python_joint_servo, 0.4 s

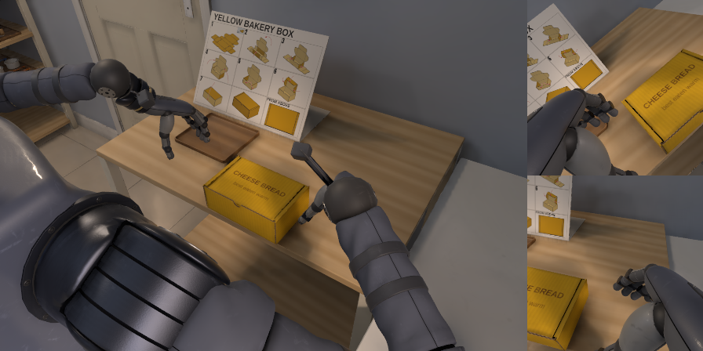R joints 22 58 -34 128 43 -58 72, 479 -172 935, 6 53 -85, 99 -12 -1, 83, tips 15 -2 124, 21 96 126, 4 96 125, -12 97 122, -28 97 106. L joints 53 59 -61 127 51 -66 52, 475 164 949, -4 -16 -99, -96 27 -1, 76, tips 15 -1 124, 21 -92 126, 4 -92 125, -13 -93 122, -28 -94 107. Torso joints 703. Base. Camera -24 -417 1500, 60 45 -66, 56 -82 -5
right.servo_j([0.384, 1.014, -0.588, 2.235, 0.752, -1.018, 1.253])
right.gripper.move(0.083)
right.move_thumb(0.015, -0.002, 0.124)
right.move_index(0.021, 0.096, 0.126)
right.move_middle(0.004, 0.096, 0.125)
right.move_ring(-0.012, 0.097, 0.122)
right.move_little(-0.028, 0.097, 0.106)
left.servo_j([0.932, 1.035, -1.065, 2.212, 0.897, -1.149, 0.911])
left.gripper.move(0.076)
left.move_thumb(0.015, -0.001, 0.124)
left.move_index(0.021, -0.092, 0.126)
left.move_middle(0.004, -0.092, 0.125)
left.move_ring(-0.013, -0.093, 0.122)
left.move_little(-0.028, -0.094, 0.107)
torso.move(0.703)
base.move(0.000, 0.000, 0.000)

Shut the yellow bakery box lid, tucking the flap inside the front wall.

right.servo_j([0.384, 1.013, -0.589, 2.235, 0.751, -1.019, 1.254])
right.move_thumb(0.014, -0.003, 0.124)
right.move_index(0.021, 0.097, 0.126)
right.move_ring(-0.012, 0.098, 0.122)
left.servo_j([0.930, 1.063, -1.054, 2.207, 0.931, -1.131, 0.887])
left.move_index(0.022, -0.093, 0.126)
